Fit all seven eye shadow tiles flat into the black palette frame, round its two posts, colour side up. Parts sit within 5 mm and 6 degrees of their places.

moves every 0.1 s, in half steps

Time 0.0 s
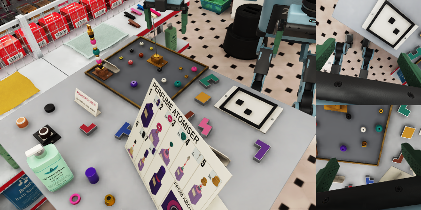C547 R499619446500600499594500465110e491591518 L589618398500600500406500535110e662575378

hold
L504496496
L513490489
L532484474
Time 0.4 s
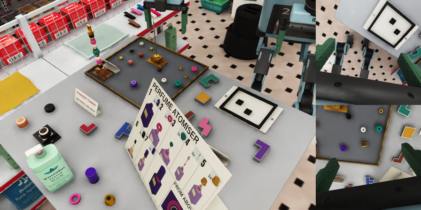C547 R499619446500600499594500465110e491591518 L591617397500600500406500535110e663575378

L551478455
L570476438
L582478429e595476490
L589482423e599478494
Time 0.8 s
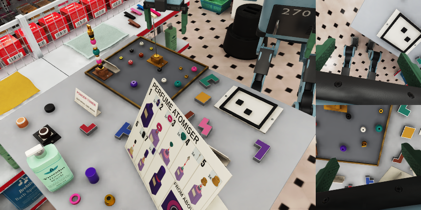C547 R499619446500600499594500465110e491591518 L607612383500600500406500535110e679573374

L591484423e590496495
L584492427e582510497
L574496432e570510500
L557500449
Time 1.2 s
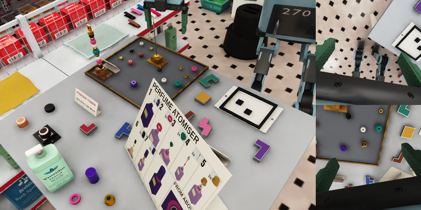C547 R499619446500600499594500465110e491591518 L624610368500600501406499535110e697573374

L536504468498498500500
L517506485
L506504494
hold
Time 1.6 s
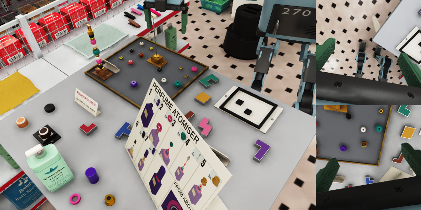C547 R499619446500600499594500465110e491591518 L628611365500600500406500534110e701575374

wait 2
B499499501
B498495504
B496490508
B493484512
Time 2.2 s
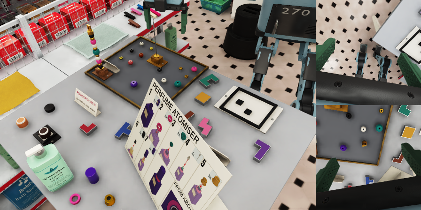C547 R498619445500600499594500466110e489591518 L628611366500600500406500533110e701575376

B491479515
B489475519
B487472522
B486469524
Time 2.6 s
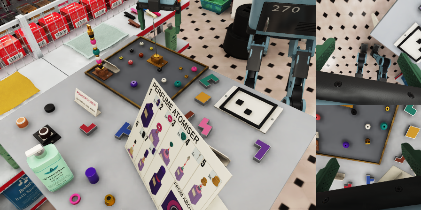C547 R493619446500600499596500471110e480591518 L627611374500600500404500528110e700575388

B485466526
B485464528
B484463529
B484462529
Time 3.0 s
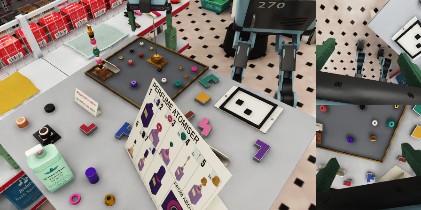C547 R485619446500600499598500479110e467591516 L624611385500600500402500520110e696575404

B484463528
B484464528
B485466527
B486468525
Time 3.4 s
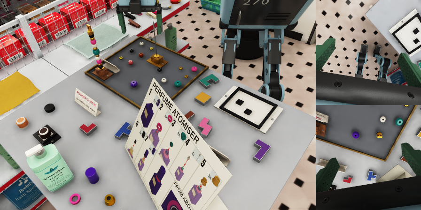C547 R478619445500600499599500487110e453591513 L621611396500600500401500512110e691575422

B487471522
B489474519
B491478516
B493483513
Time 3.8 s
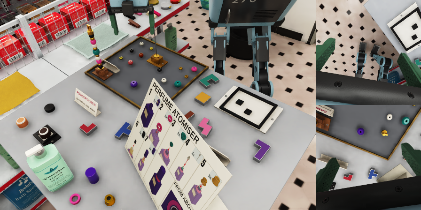C547 R472619444500600499600500493110e443591511 L618611404500600500400500506110e686575433

B495488510
B497494506
hold
hold
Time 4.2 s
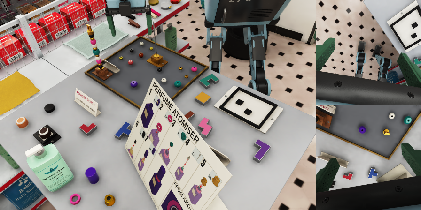C547 R470619443500600499600500495110e441591509 L618611406500600500400500504110e685575437

hold
hold
hold
hold
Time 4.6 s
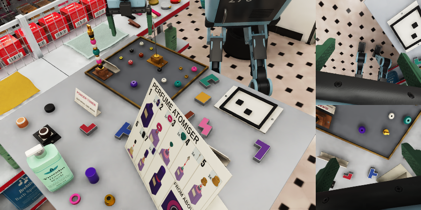C547 R471619443500600499600500495110e441591509 L618611406500600500400500504110e685575437

hold
R509506490500504500460
R517514481500510500460
R532530464500518500460e504492462
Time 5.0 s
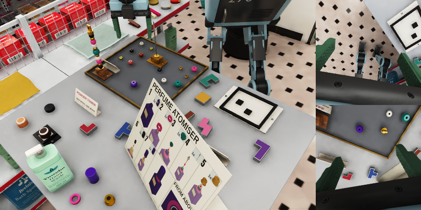C547 R473621440500600499599500490085e441590508 L618611406500600500400500504110e685575437

R547548449500524500460e507494444
R560564435500530500460e514492429
R566574428500534500470e521490417
R566578428500536500500e527492413
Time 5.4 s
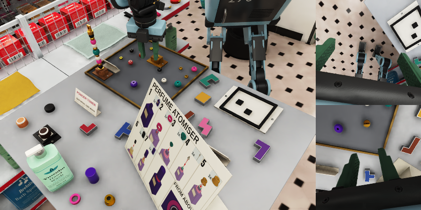C547 R486635426500600500595500467033e444588493 L618611406500600500400500504110e685575437

R566580428498536500500
R566580428498534500500
R566582428498534500500
R564584428498534500500
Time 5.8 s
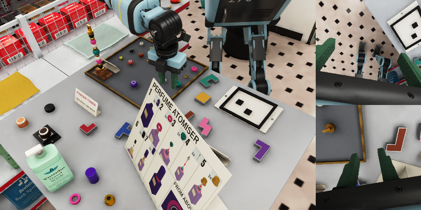C547 R500652410500600500583500444033e452589474 L618611406500600500400500504110e685575437

R562584432498534500500e555520419
R556578437498530500500
R545566447498524500500
R530548464500518500500
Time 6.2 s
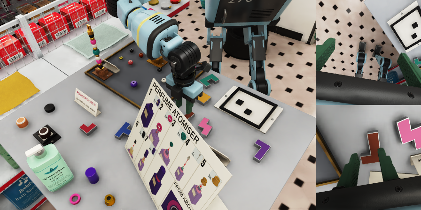C547 R512668398500600501570500429033e464595458 L618611406500600500400500504110e685575437

R517530479500510500500
R509514490498504500500
hold
hold
